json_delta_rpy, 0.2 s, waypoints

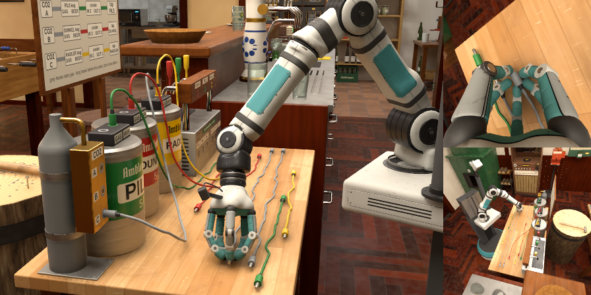R 293 508 19, -27 46 -85, 43 -73 -53, 25, tips 0 -25 147, 19 -6 145, 11 14 145, -11 15 145, -17 -6 145. Base. Camera -281 1355 547, 56 -79 -27, -82 -58 0

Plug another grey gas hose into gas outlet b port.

{"arm": {"position": {"x": 2.1, "y": -2.4, "z": -0.8}, "rotation": {"roll": 12.4, "pitch": 7.3, "yaw": 0.7}, "thumb": {"thumb_x": 0.0, "thumb_y": 4.0, "thumb_z": -1.7}, "index": {"index_x": 0.9, "index_y": 0.2, "index_z": 0.5}, "middle": {"middle_x": -0.5, "middle_y": 1.2, "middle_z": 0.5}, "ring": {"ring_x": -0.4, "ring_y": 1.4, "ring_z": 1.1}, "little": {"little_x": 0.2, "little_y": -0.2, "little_z": -0.4}}, "base": {"forward": 0.1, "left": 0.2, "turn_left": 0.0}}
